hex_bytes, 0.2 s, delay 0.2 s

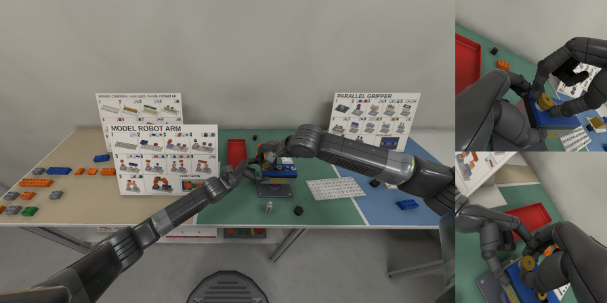R 145 480 403, 1 100 -1, -49 1 87, 20, tips 15 27 124, 24 62 126, 6 62 125, -10 40 65, -21 39 58. L 146 516 402, 98 21 -1, -1 0 -100, 53, tips 15 -12 124, 24 -80 125, 6 -80 125, -10 -43 56, -22 -42 51. Base. Head 0 45. Camera 1469, 0 71 71, 100 0 0

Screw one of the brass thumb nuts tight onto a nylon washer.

7FA7F580880080F964F7F8128897E07FA7BF7DE8007B87DC8008007D77FE8007E58008008008008008009AA800800800800800800800800800800800800800800800800800800800800
